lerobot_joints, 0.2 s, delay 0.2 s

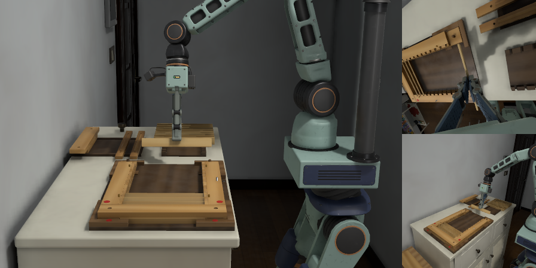R joints -12 10 -11 114 24 57 -12, 434 107 87, 0 31 -95, 0 -95 -31, 4. Torso joints 409. Base. Camera 389 1626 480, -1 -97 -25, -100 1 1
{"j1.pos": -12.5, "j2.pos": 10.3, "j3.pos": -10.7, "j4.pos": 114.4, "j5.pos": 24.1, "j6.pos": 57.3, "j7.pos": -11.8, "grip.pos": 3, "t1.pos": 408.8, "forward.pos": 0.0, "left.pos": 0.0, "turn_left.pos": 0.0}

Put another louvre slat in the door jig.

{"j1.pos": -14.7, "j2.pos": 14.1, "j3.pos": -5.1, "j4.pos": 112.9, "j5.pos": 36.8, "j6.pos": 54.1, "j7.pos": -12.8, "grip.pos": 0, "t1.pos": 408.8, "forward.pos": -0.1, "left.pos": 0.1, "turn_left.pos": 0.0}
